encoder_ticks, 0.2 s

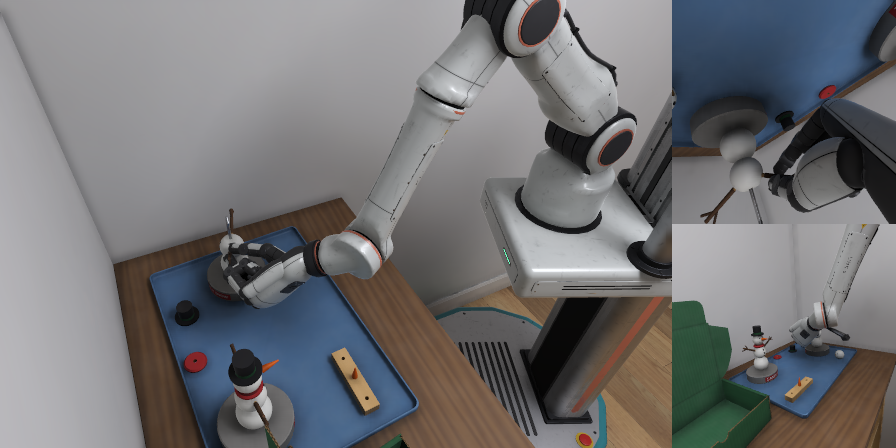R joints -24 40 116 59 -52 -132, 727 86 134, 77 -64 -4, 43 57 -70, 0, tips 22 53 176, 23 76 178, 9 64 89, -14 61 80, -31 59 72. Torso joints 583. Base. Camera 544 743 814, -2 -74 -67, -100 2 1
1780,2505,3370,2721,1456,551,0,22,53,176,23,76,178,9,64,89,-14,61,80,-31,59,72,583,0,0,2048

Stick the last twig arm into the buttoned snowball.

1791,2497,3387,2674,1459,572,0,24,63,173,25,66,175,9,63,89,-14,61,79,-30,59,73,583,0,0,2048
